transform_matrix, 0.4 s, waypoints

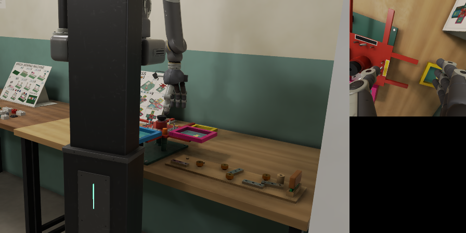R 488 -16 950, 0 0 -100, 100 2 0, 142, tips 0 -83 176, 30 81 178, 0 81 178, -30 81 178. Base. Camera -1007 -534 1267, 92 31 -22, 33 -94 5
matrix: -0.020 1.000 0.000 0.488 1.000 0.020 -0.003 -0.016 -0.003 0.000 -1.000 0.950; gripper: 0.142; thumb: 0.000 -0.083 0.176; index: 0.030 0.081 0.178; middle: 0.000 0.081 0.178; ring: -0.030 0.081 0.178
base: 0.000 0.000 0.000

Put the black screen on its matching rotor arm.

matrix: -0.283 0.959 0.000 0.516 0.959 0.283 0.000 0.129 0.000 0.000 -1.000 0.930; gripper: 0.141; index: 0.030 0.080 0.178
